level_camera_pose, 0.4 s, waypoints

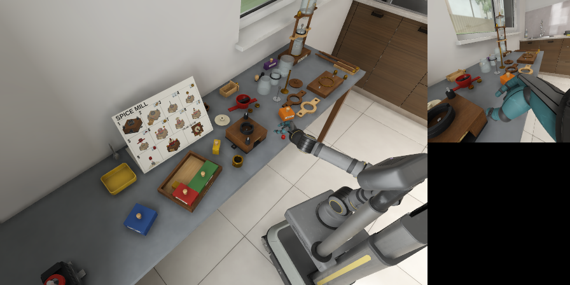R 293 888 781, -64 61 45, 58 0 82, 18, tips 13 18 104, 13 60 106, 5 36 62. Base. Camera 1856, -1 79 62, 100 1 0
R573722445436561545558500582018t500500500i500500500m500500500 B500500500

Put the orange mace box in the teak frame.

R599728477469561572592500540018t500499500
